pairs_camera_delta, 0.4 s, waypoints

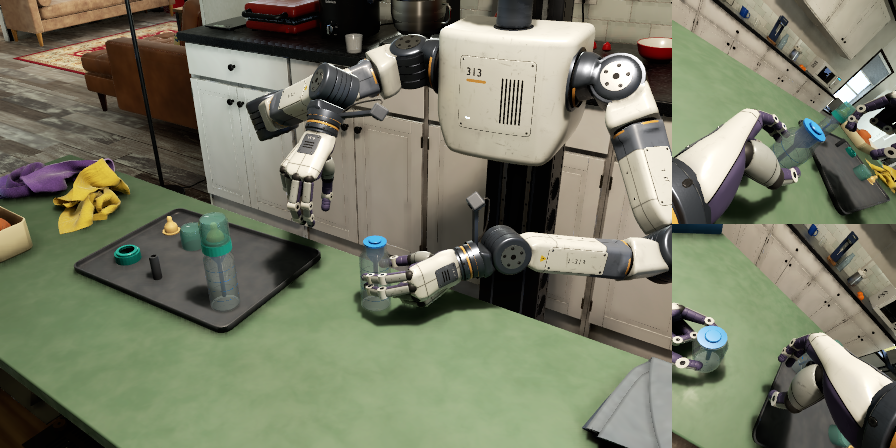R -36 -22 1170, 5 88 47, -52 42 -74, 46, tips 15 16 125, 24 77 125, 6 77 125, -10 40 65, -21 40 59. L 74 85 1146, -84 5 55, 47 -44 77, 48, tips 16 -15 125, 24 -78 125, 6 -78 126, -11 -42 56, -22 -42 51. Base. Camera 686, -5 -88 -47

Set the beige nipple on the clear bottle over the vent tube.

R: position x=-124 y=-20 z=+88 rotation rx=+0.6 ry=+11.9 rz=+6.2 grip=+1 thumb thumb_x=+0 thumb_y=+0 thumb_z=+0 index index_x=+0 index_y=+0 index_z=+0 middle middle_x=+0 middle_y=+0 middle_z=+0 ring ring_x=+0 ring_y=+0 ring_z=+0 little little_x=+1 little_y=+0 little_z=+0 | L: position x=+0 y=+0 z=+0 grip=-14 thumb thumb_x=+0 thumb_y=-12 thumb_z=-1 index index_x=-1 index_y=+6 index_z=+0 middle middle_x=+0 middle_y=+6 middle_z=-1 ring ring_x=+0 ring_y=+0 ring_z=+0 little little_x=+0 little_y=+0 little_z=+0 | base forward=+0 left=+0 turn_left=+0.0
